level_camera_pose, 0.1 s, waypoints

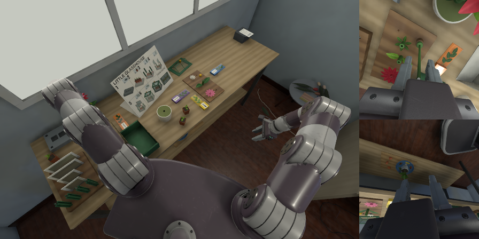R 428 830 373, -33 94 9, -26 0 -96, 40. L -517 811 466, 1 100 -1, 50 1 87, 30. Base. Camera 1795, 0 87 50, 100 0 0
R607708343467594509474500404040 L371703367501600499550501587030 B500500500

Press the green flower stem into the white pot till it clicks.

R607707343467594509475500403040 L371707367500600499550500586030
